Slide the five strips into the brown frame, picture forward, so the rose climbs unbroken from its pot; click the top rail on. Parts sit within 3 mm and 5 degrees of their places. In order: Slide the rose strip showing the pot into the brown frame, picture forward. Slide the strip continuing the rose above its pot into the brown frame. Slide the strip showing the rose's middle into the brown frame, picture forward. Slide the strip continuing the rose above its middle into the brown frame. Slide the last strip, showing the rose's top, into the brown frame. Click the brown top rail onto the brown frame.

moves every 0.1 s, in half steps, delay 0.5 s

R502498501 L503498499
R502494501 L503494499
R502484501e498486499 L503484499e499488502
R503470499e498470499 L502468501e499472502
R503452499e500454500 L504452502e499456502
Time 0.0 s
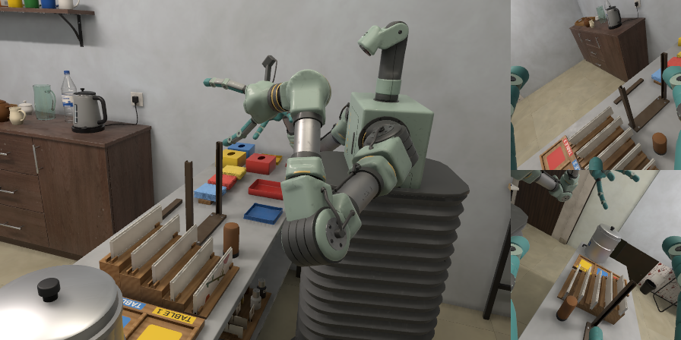C520 R514573578476511403403501524143t500418647i571541647m429541647e565626640 L489547482433529568567485572142t500582647i571459647m429459647e531584398

R504438500e497442501 L504438502e497442503
R504428500e492434503 L504428500e495434502
R502430501e493436501 L503430499e495436502
R502436501e496438500 L502436501e497440501
R502440501e498442499 L502440501e499444502
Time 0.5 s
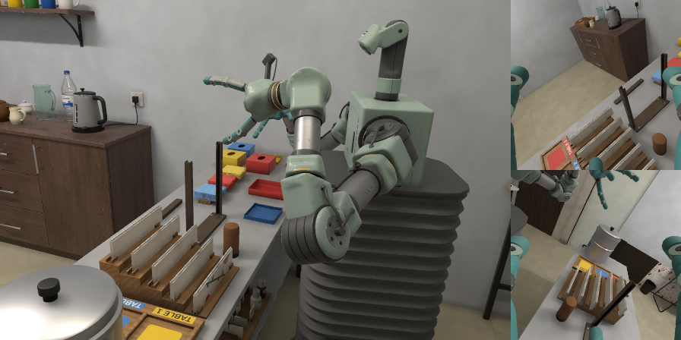C520 R514571578476511403403501524143t500418647i571541647m429541647e565622640 L489544482433529568567485572142t500582647i571459647m429459647e531580398

R503440499e500442500 L502440501e499444502
R503438499e498440499 L503438499e499442502
R503440499e500440500 L503438499e499444502
R503440499e500442500 L503440499e499444502
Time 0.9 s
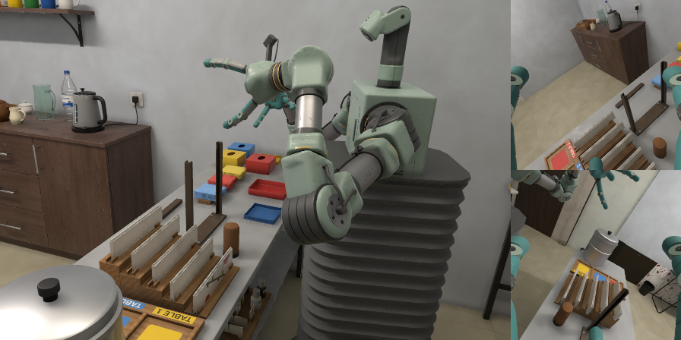C520 R514560578476511403403501524143t500418647i571541647m429541647e564612641 L489534482433529568567485572142t500582647i571459647m429459647e530570398

R502442501e501444498 L504442500e499446502
R504440502e500442500 L504440502e499444502
R504444502e501444498 L504442502e500446500
R503452499e506450496 L502452501e504454500
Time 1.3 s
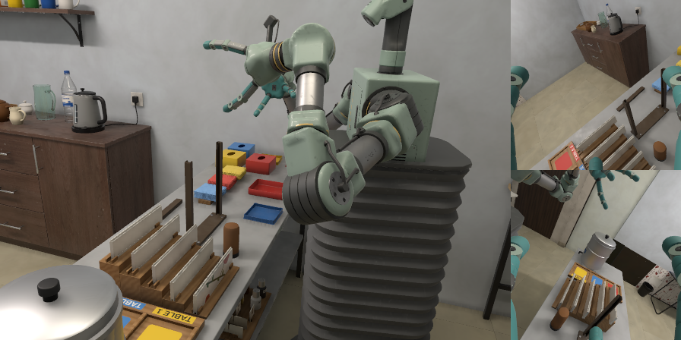C520 R514551578476511403403501524143t500418647i571541647m429541647e564603641 L489524482433529568567485572142t500582647i571459647m429459647e530560398

R503466499e509464495 L503468499e504470500
L503482499
hold
hold
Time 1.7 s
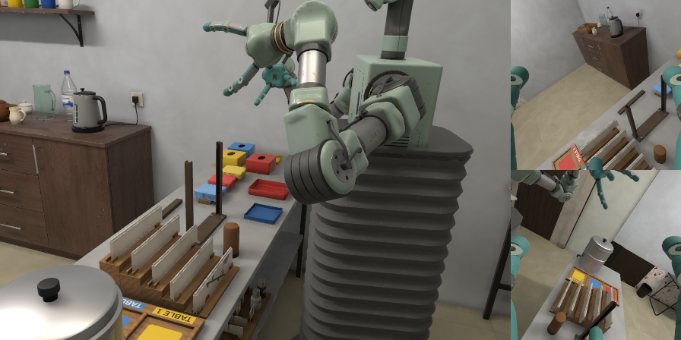C520 R514541578476511403403501524143t500418647i571541647m429541647e564594641 L489515482433529568567485572142t500582647i571459647m429459647e530551398

hold
hold
hold
hold
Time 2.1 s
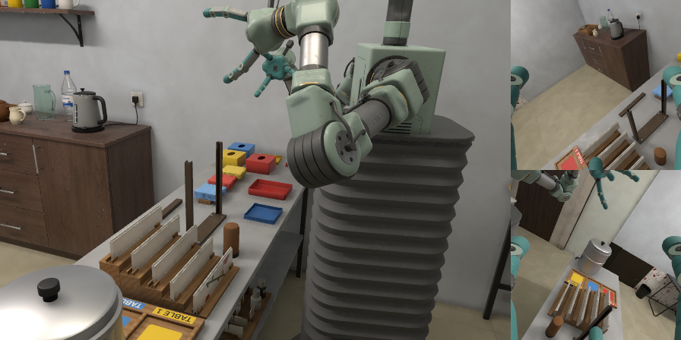C520 R514536578476511403403501524143t500418647i571541647m429541647e565589640 L489510482433529568567484572142t500582647i571459647m429459647e531547398

B500501502
B500502509
B501505520
B501508531
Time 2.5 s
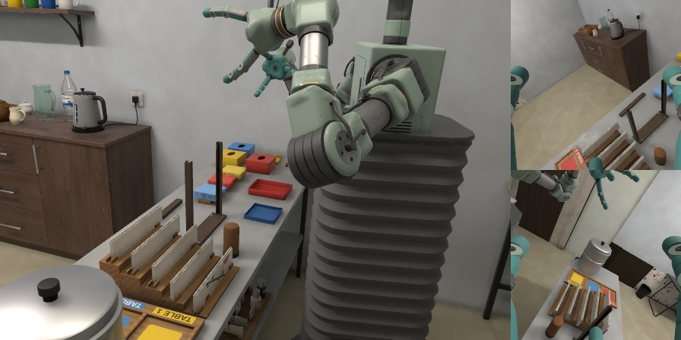C520 R514537578476511403403501524143t500418647i571541647m429541647e565589640 L489510482433529568567485572142t500582647i571459647m429459647e531547398

B501511541
B501514550
B502517559
B502518566
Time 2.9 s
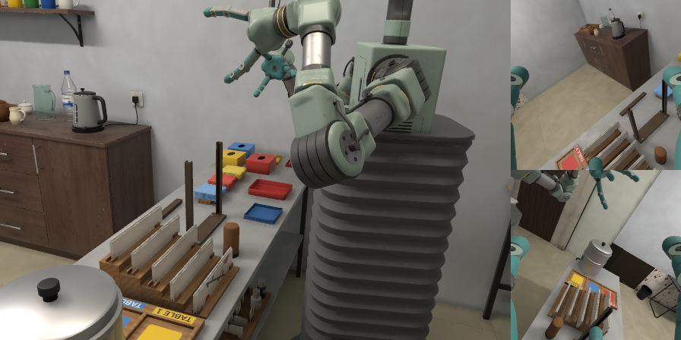C520 R512537575479510403402501521143t500418647i571541647m429541647e561589638 L490510479431529566565485574142t500582647i571459647m429459647e534547395

B501519572
B501520576
B501521578
B501522579
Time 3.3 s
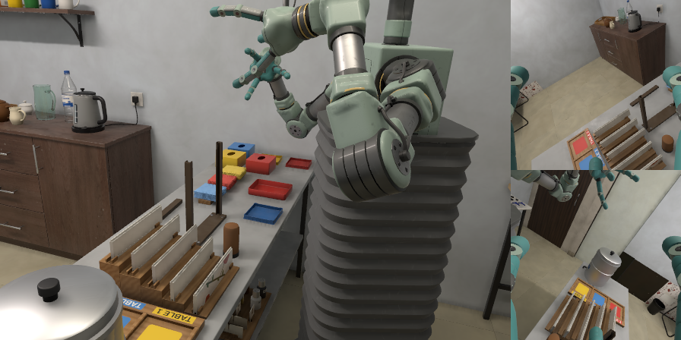C520 R504536556493510401400501507143t500418647i571541647m429541647e544589626 L496510457422529556554485583142t500582647i571459647m429459647e553547381

B501522579
B502521577
B502519572
B501518567
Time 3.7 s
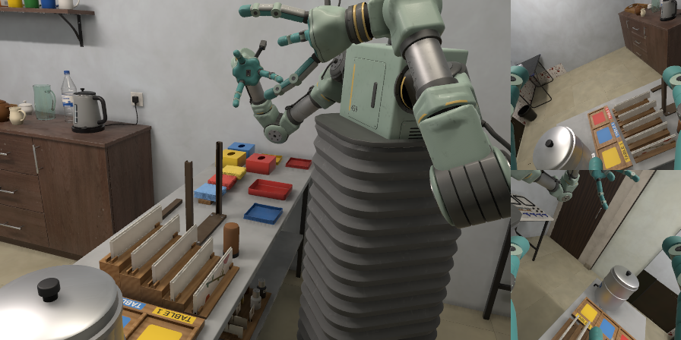C520 R498536525516511402401501484143t500418647i571541647m429541647e521589602 L513510427412529537534485593142t500582647i571459647m429459647e585547366

B501516560
B501514553
B501512543
B501509533
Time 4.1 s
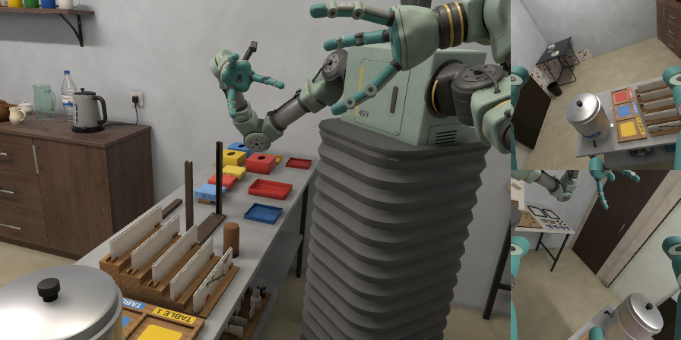C520 R500536492538511408408501462143t500418647i571541647m429541647e504589573 L537510400406529516512484598142t500582647i571459647m429459647e620547358

B501506523
B500503512
hold
hold
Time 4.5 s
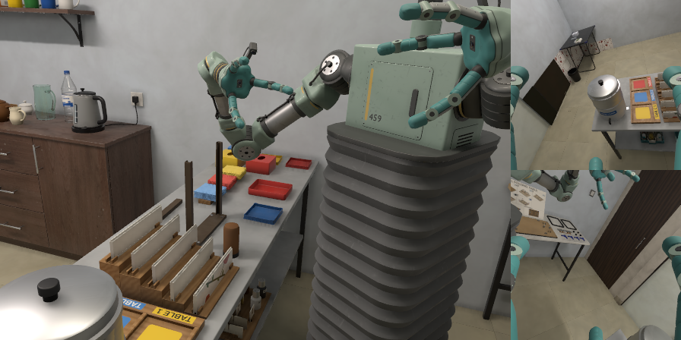C520 R505536471552511415415501448143t500418647i571541647m429541647e496589551 L557510386404529500496484599142t500582647i571459647m429459647e646547357

hold
hold
hold
R500500500502500501500t500501500i499500500m501500500
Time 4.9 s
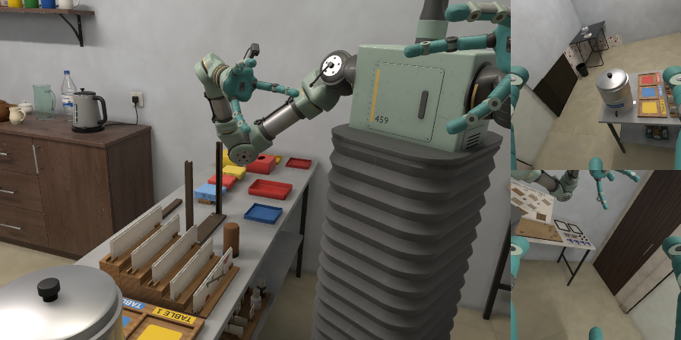C520 R507536465556511418417501444143t500418647i571541647m429541647e495589545 L562510382404529496491484598142t500582647i571459647m429459647e653547358

R487510500508498502500t500509500i492496500m508496500
R468524498515496505500t500512500i490494500m510494500
R442544497529494509500t500511500i491494500m509494500
R420560496539492511500t500508499i491495499m509495499
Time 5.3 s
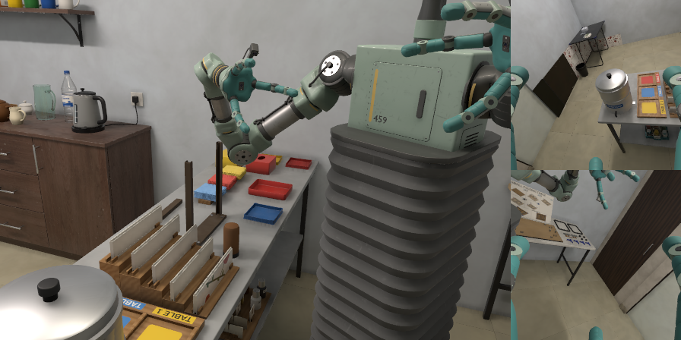C520 R507536466556511418417501444143t500418647i571541647m429541647e495589545 L562510383404529496491485598142t500582647i571459647m429459647e653547358

R409574497549492514500t500506500i491495500m509495500
R405582500551494515500t500505500i491495500m509495500
R405586505554496516500t500506500i490494500m510494500
R409588511554498516500t500507500i490494500m510494500
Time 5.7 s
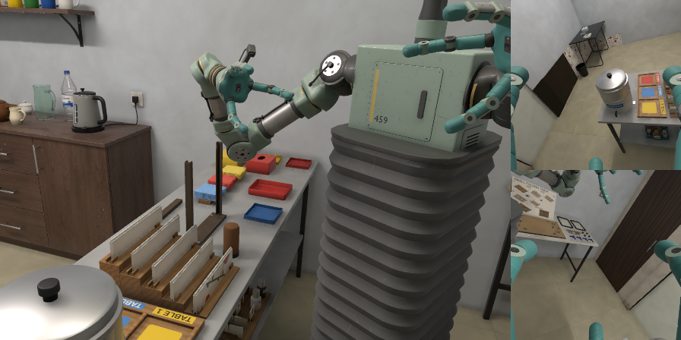C520 R503540465557518420418504443125t500429647i561535647m439535647e493585548 L562510383404529496491485598142t500582647i571459647m429459647e653547358

R413590517554500516500t500508500i490494500m510494500
R417594523556502517500t500508500i490494500m510494500
R423596528555504519500t500508500i490494500m510494500e471432491
R428598533554506521500t500508500i490494500m510494500e475428497
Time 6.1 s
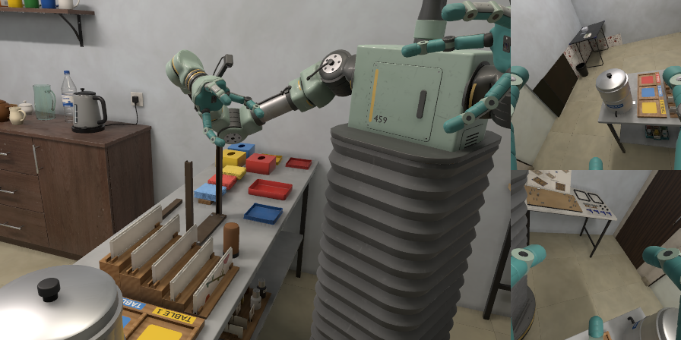C520 R488553464558542430420513441105t500437647i551529647m449529647e484571552 L562510383404529496491485598142t500582647i571459647m429459647e653547358

R435600540552510522500t500508500i489494500m511494500e480440500
R441602547552514522500t500511500i489494500m511494500
R450604556551518524500t500512500i495497500m505497500
R457604559548522525500t500512500i495497500m505497500
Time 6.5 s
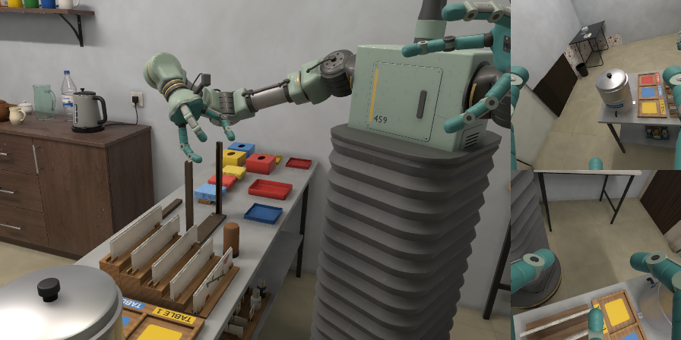C520 R474569467554565447419523447080t500446647i539522647m461522647e479559552 L562510383404529496491485598142t500582647i571459647m429459647e653547358

R465604565545526527500t500512500
R472604569542528528500t500504499i493496498m507496498
R482604573537534530500t500517494i476486489m524486489
R487602576534538531500t500503499i496498499m504498499
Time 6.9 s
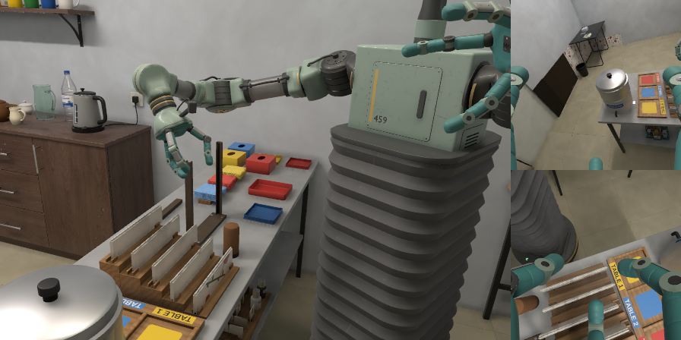C520 R464586474542584465413527459054t500459647i527516647m473516647e477552553 L562510383404529496491485598142t500582647i571459647m429459647e653547358

R490598573530544530500t500515495i485492493m514492493
R491592566526546530500t500496503i513507505m487507505e525528536
R490580550519548524500i511506504e521534521
R486566531517546521500
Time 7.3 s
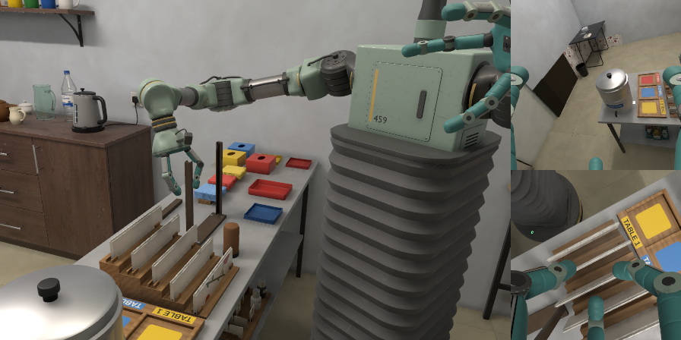C520 R458604485525595481404521479033t500470645i519511645m481511645e479553558 L562510383404529496491485598142t500582647i571459647m429459647e653547358

R481548509514542513500
R476532489510534507500
R478518481507526503500
R482508481506518501500
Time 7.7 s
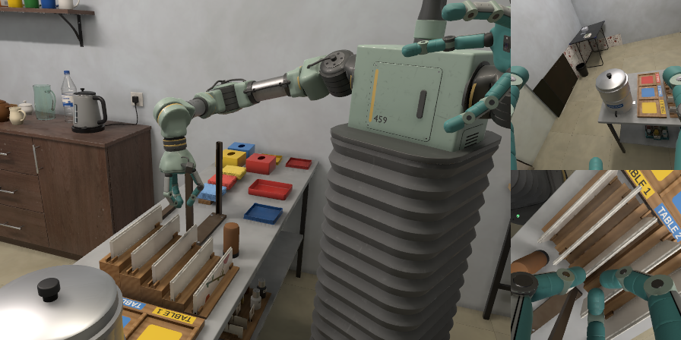C520 R455619496506600492400507505029t500475645i518511645m481511645e483556564 L562510383404529496491485598142t500582647i571459647m429459647e653547358

R489502486
R493498490503506499500
R498498495
hold
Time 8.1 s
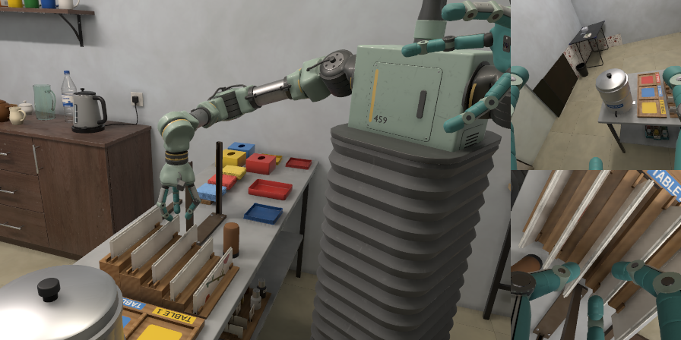C520 R451626496500600498403500526040t500472646i524514647m476514646e483561561 L562510383404529496491485598142t500582647i571459647m429459647e653547358

hold
hold
hold
hold
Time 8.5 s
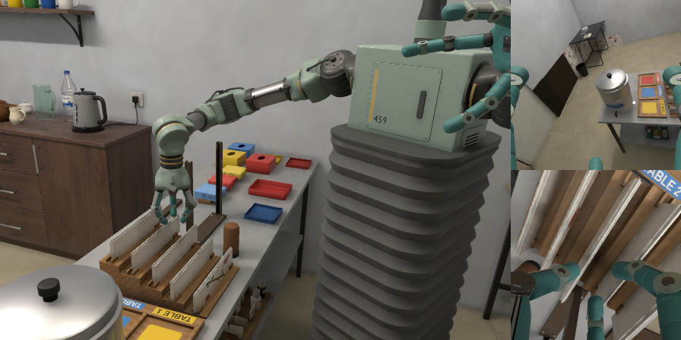C520 R450627494500600500405500530040t500472647i524514647m476514646e482562557 L562510383404529496491485598142t500582647i571459647m429459647e653547358

R504496502
R503494503
hold
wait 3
Re495492496
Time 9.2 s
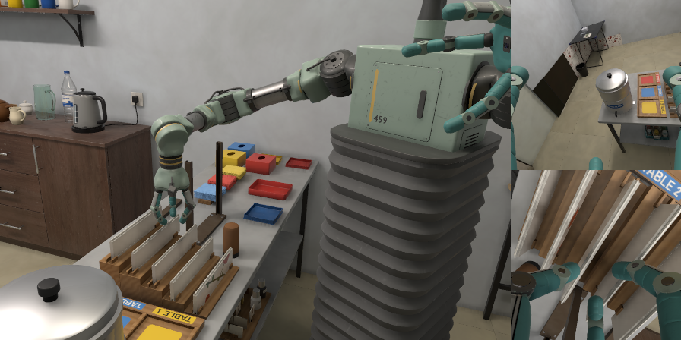C520 R450626494500600500405500530040t500472647i524514647m476514646e482562557 L562510383404529496491485598142t500582647i571459647m429459647e653547358

Re490476498
Re487468499
Re486462498
Re486464496
Re485462493
